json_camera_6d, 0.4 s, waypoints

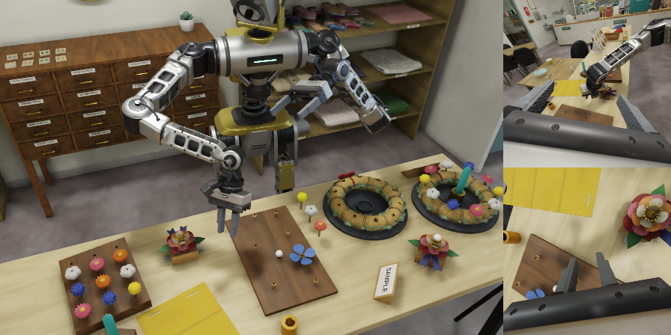R -68 175 1160, -9 96 27, -84 -22 49, 32. L 98 -149 1129, -69 64 -34, -56 -18 81, 110. Base. Camera 975, 0 -78 -62
{"right": {"position": [-0.068, 0.175, 1.160], "rotation": [-0.531, 0.182, -0.827, -0.842, -0.217, 0.493], "gripper": 0.032}, "left": {"position": [0.098, -0.149, 1.129], "rotation": [-0.456, -0.750, -0.478, -0.556, -0.179, 0.812], "gripper": 0.110}, "base": [0.000, 0.000, 0.000]}

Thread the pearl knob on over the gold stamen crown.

{"right": {"position": [0.023, 0.197, 1.169], "rotation": [-0.827, 0.244, -0.507, -0.559, -0.456, 0.693], "gripper": 0.032}, "left": {"position": [0.099, -0.149, 1.129], "rotation": [-0.456, -0.751, -0.478, -0.556, -0.180, 0.812], "gripper": 0.110}, "base": [0.000, 0.000, 0.000]}
